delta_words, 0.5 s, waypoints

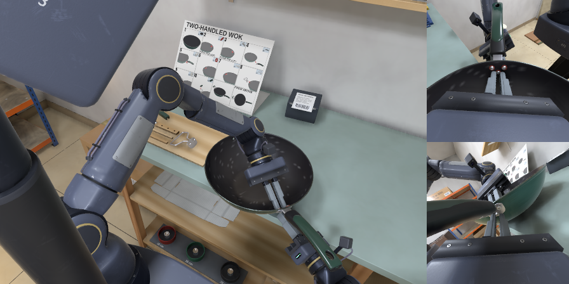R 192 691 462, -49 -9 87, 74 47 47, 7. L 183 679 494, 35 55 -76, -93 15 -32, 8. Base. Camera 746, 0 67 74, 100 0 0

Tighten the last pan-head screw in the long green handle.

R left 3 up 2 away 4 tipnear 1 ccw 2 tipleft 4 close 3 L right 2 down 2 near 5 tipaway 4 cw 4 tipright 11 close 4 B500500500
